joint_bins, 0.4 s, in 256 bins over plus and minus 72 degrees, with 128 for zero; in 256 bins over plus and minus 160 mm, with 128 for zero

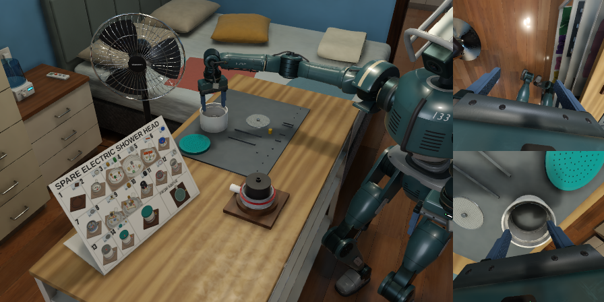R joints 72 76 -58 44 -104 97 -110, 376 -708 904, -1 0 -100, 97 -25 -1, 74. L joints 135 52 -123 102 -64 90 -125, 436 276 1037, 1 0 -100, 22 -98 0, 110. Torso joints 326. Base. Camera 1212 490 1802, -47 -63 -61, -80 60 0

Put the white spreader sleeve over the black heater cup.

121 130 128 131 133 122 129 171 128 128 128 128 128 128 128 255 128 128 128 128
